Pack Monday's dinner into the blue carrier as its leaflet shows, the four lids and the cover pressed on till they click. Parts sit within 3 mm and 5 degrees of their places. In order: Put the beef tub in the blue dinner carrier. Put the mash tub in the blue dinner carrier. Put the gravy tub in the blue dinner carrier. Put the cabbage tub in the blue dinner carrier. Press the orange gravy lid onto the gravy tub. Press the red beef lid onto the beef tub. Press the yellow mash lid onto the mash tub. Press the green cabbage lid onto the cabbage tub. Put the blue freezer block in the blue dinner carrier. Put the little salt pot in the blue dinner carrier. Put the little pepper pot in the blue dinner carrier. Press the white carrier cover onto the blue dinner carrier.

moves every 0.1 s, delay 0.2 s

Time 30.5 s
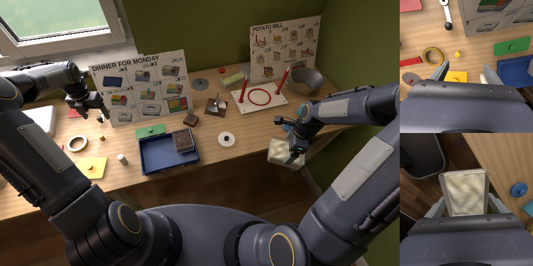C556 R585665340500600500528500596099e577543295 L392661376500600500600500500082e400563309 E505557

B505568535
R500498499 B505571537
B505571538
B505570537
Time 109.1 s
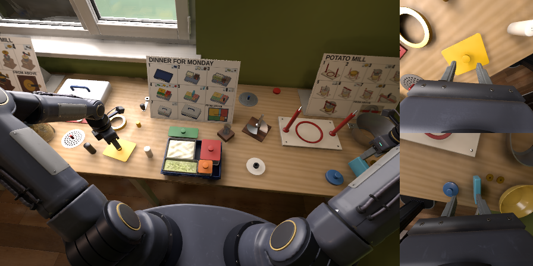C556 R660663334500600500598500521046e607561296 L408683358500600500566500425048e399565307 E505557

hold
L500499499
hold
L500505499
L500515500500500499500
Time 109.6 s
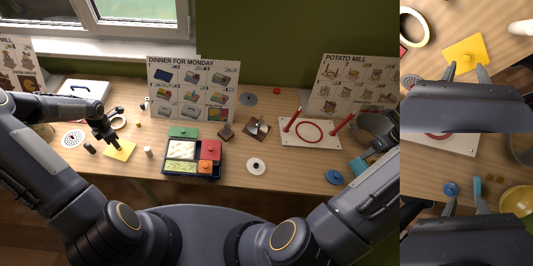C556 R659663334500600500598500521046e606561296 L407683357500600500566500425048e399565307 E505557

L500521500
L500521499
L500517499
L500514499
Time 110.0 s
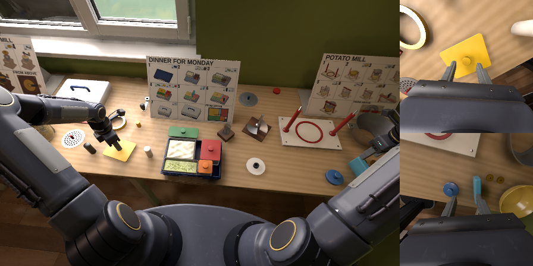C556 R659663334500600500598500521046e607561296 L407690358501600500566500425048e398570310 E505557

L500510499
hold
hold
hold
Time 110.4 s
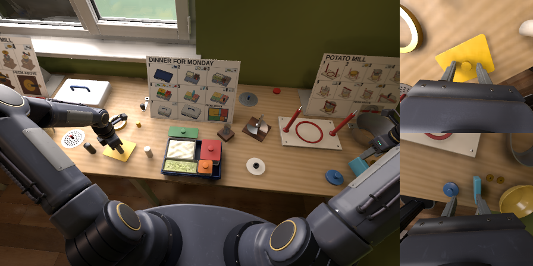C556 R659663334500600500598500521046e607561296 L407695358500600500566500425048e398573313 E505557

L500500499500500500460
L500500499500500500460
L500499500500500500460
L500499500500500500460
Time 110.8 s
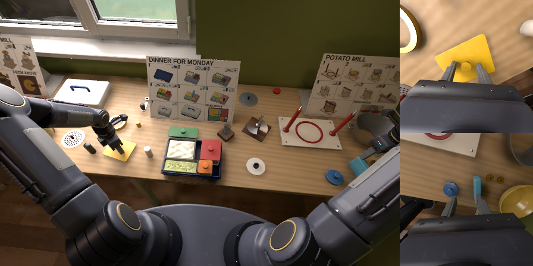C556 R659663334500600500598500521046e606561296 L407696358500600500566500425040e398573313 E505557

hold
hold
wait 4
L499485499
L500469499
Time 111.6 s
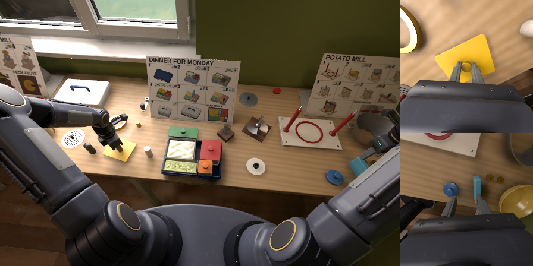C556 R659663334500600500598500521046e606561296 L408695358500600500566500425023e398573313 E505557

L502456498e502474479
L506451498500499500500
L521458498500498500500
L538471497500496500500
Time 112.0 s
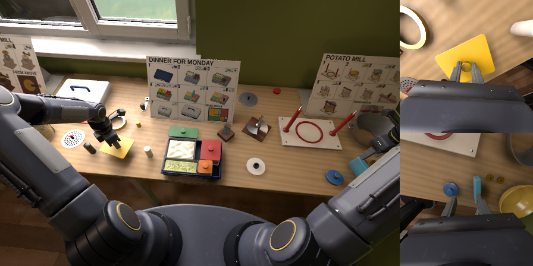C556 R659663334500600500598500521046e606561296 L408682358500600500566500425023e400563305 E505557

L550485496500495500500
L553492496500495499500
L555494496500495499500
L553494496500495500500
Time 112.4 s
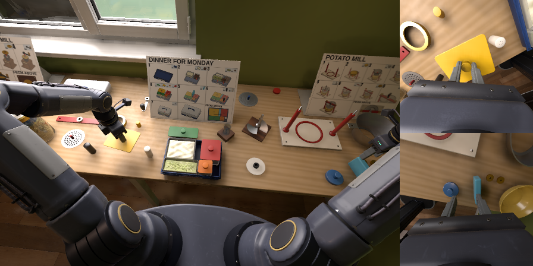C556 R659663334500600500598500521046e606561296 L425671357500600501571501429023e408555306 E505557

L555495496500495500500
L555495496500495499500e522499516
L555494496500494499500e523500516
L554494496500494500500
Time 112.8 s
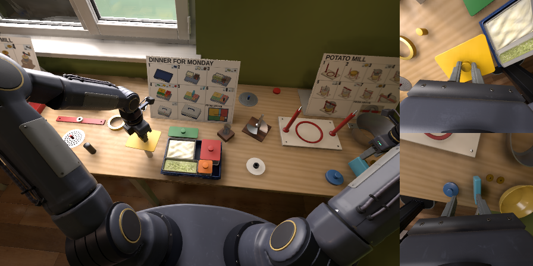C556 R659663334500600500598500521046e606561296 L448669356500600501576501435023e419553312 E505557

L552497496500495500500
L548500496500496499500
L535510497500497499500
L521520498500498499500
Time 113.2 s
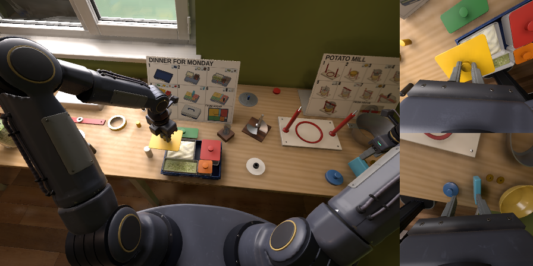C556 R659664334500600500598500521046e606561296 L471668354500600500581500441023e431553318 E505557

L508521499
L502515499
L499507499
hold
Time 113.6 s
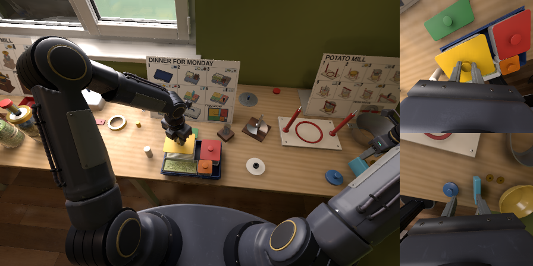C556 R659664334500600500598500521046e606561296 L479675354501600500582500443023e436558324 E505557

hold
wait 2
L499504498499499500500
L500508498499499501500
L500508498
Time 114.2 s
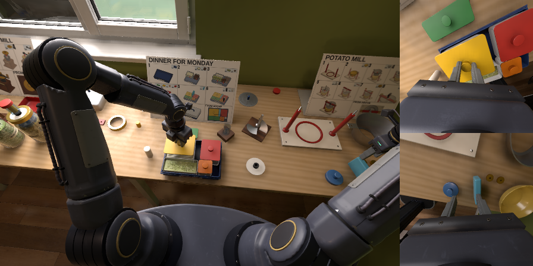C556 R659664334500600500598500521046e606561296 L479676354501600500582500443023e437558325 E505557

R499499499 L500506498
L499506498
L499507499
L499507499
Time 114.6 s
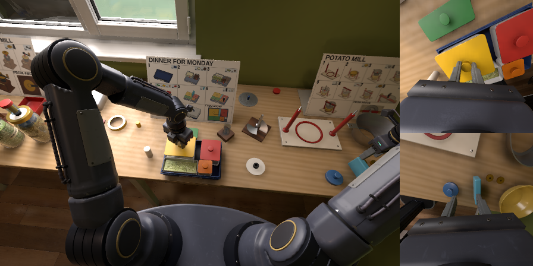C556 R659664334500600500598500521046e606561296 L479680353500600499583500444023e438560327 E505557

L499507499
L499506499
L499506499
L499508499
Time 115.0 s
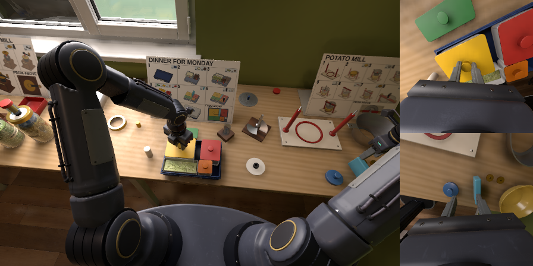C556 R659664334500600500598500521046e606561296 L479683353500600499583500444023e439562328 E505557

L499510499
hold
hold
L499505500
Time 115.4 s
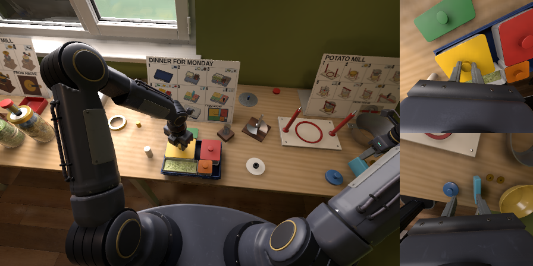C556 R659664335500600500598500521046e606562296 L479683354500600500583500444023e440562329 E505557

L499502499
L499501499
hold
hold
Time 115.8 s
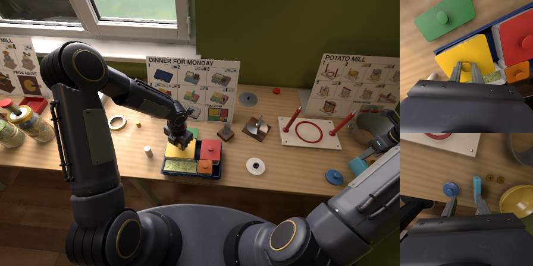C556 R659664334500600500598500521046e606561296 L479683353500600499583500444023e440562328 E505557

hold
L499500501
hold
L499499502
L499499501500500500511
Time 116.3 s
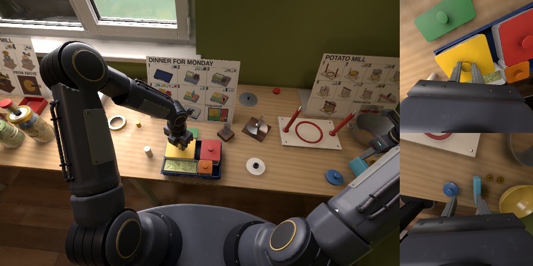C556 R659664334500600500598500521046e606561296 L479683353500600499583500444023e440562329 E505557

hold
hold
hold
hold
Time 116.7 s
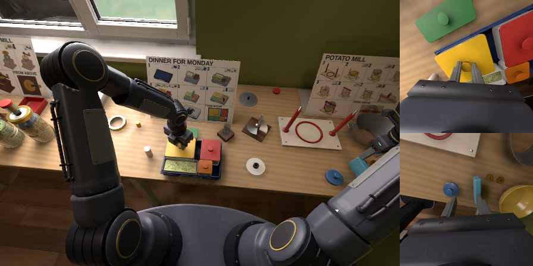C556 R659664334500600500598500521046e606561296 L479683354499600499583500444023e440562328 E505557

hold
L499500498
hold
hold
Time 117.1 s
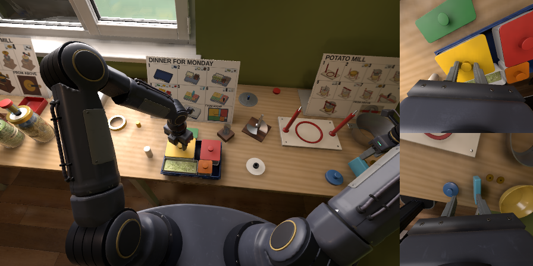C556 R659664334500600500598500521046e606561296 L479683354499600499583500444034e440562328 E505557

hold
L499488500e492497496
L499476502500500499514e488492491
L500471514
L500475527
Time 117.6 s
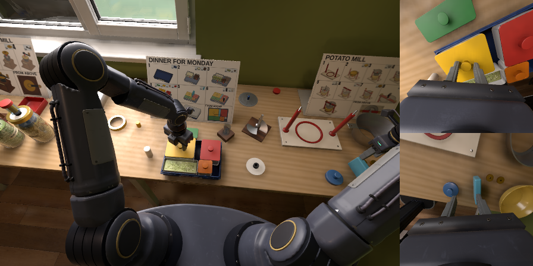C556 R659664334500600500598500521046e606561295 L479680354499600499583500444034e437560326 E505557

L500487539
L500500544
L500509543
L500513537
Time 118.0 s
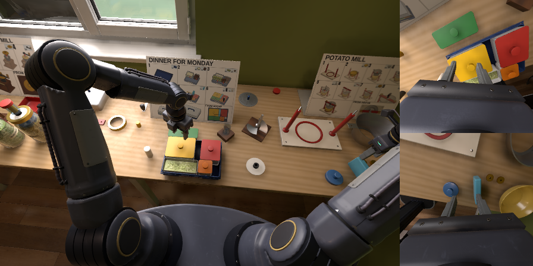C556 R659664334500600500598500521046e606561296 L480672367500600499583499444048e436563329 E505557

L499518524501501500500
L499521512
L499519504
L499514501
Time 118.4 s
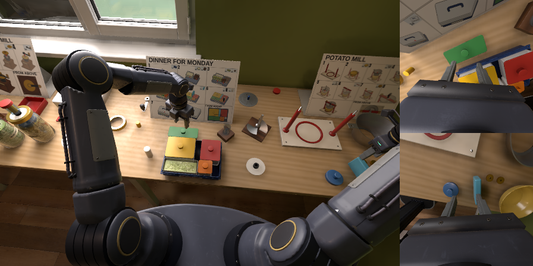C556 R659664334500600500598500521046e606561295 L480679380500600499582499443048e438573335 E505557

hold
hold
L499499499
hold
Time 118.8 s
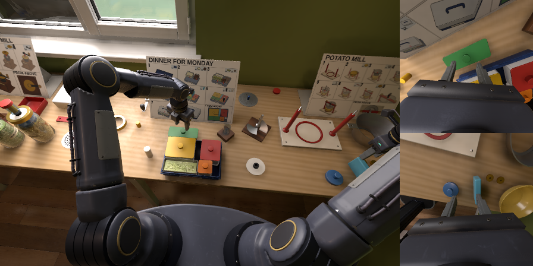C556 R659664334500600500598500521046e606561295 L480684381500600499582500443048e439575336 E505557

hold
L500510500
L500519500
L500522500
L500519500
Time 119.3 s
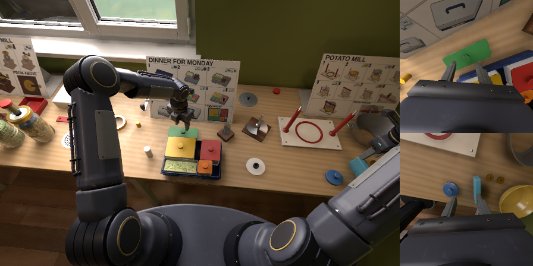C556 R659664334500600500598500521046e606561296 L480687381500600499582500443048e440578338 E505557

L499516499e500513505
L499512499e499511504
L499507499
hold
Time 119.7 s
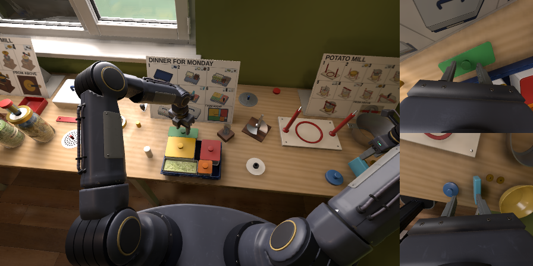C556 R659664334500600500598500521046e606561295 L480695381500600499582500443048e441583340 E505557

hold
L499500499501500500460
L499500499501500500460
L499499499500500500460
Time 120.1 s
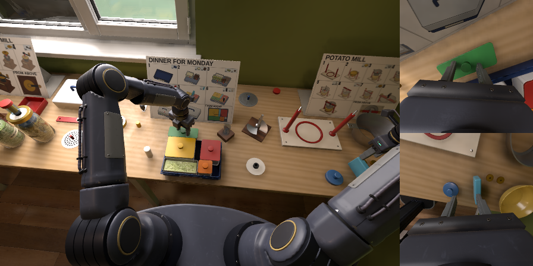C556 R659664334500600500598500521046e606561295 L480696381500600500582500443048e441583340 E505557

hold
L499499499500500499467
hold
hold
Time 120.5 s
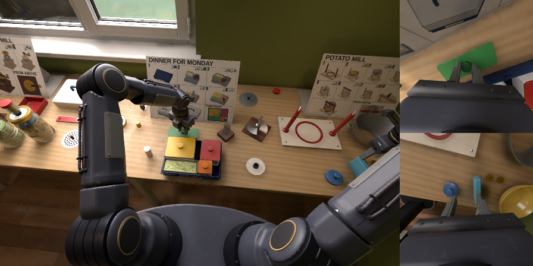C556 R659664334500600500598500521046e606561295 L480696381500600500582500443023e441583340 E505557

hold
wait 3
L499486500
L499470499
L500455498
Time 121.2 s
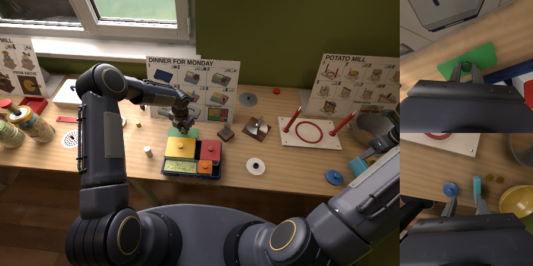C556 R659664334500600500598500521046e606561295 L480694381501600500582500443023e440582339 E505557

L500450493
L499458478
L499470462
L500481450e493471477
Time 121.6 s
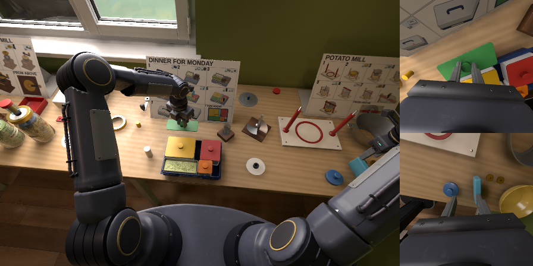C556 R659664334500600500598500521046e606561295 L480676378501600500582500443023e437568332 E505557

L499489446e494475479
L499492444e497476479
L500493445e500477479
L500495446e501480480
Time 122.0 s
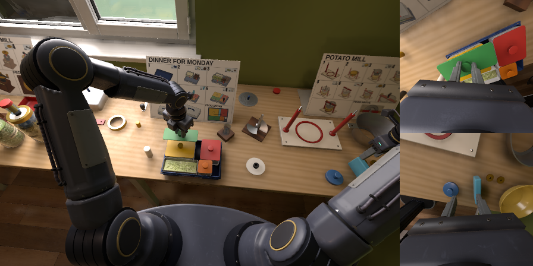C556 R659664334500600500598500521046e606561296 L480669356501600501582500443023e435556322 E505557

L499498450e503484483
L498509464e507494496
L499519476e511504507
L499521489
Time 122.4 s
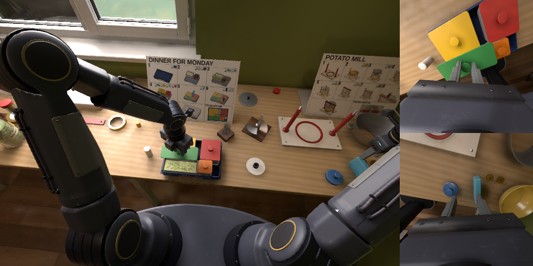C556 R659664334500600500598500521046e606561296 L480669336501600501582500443023e437549316 E505557

L499516496
L499507498
L499502499
hold
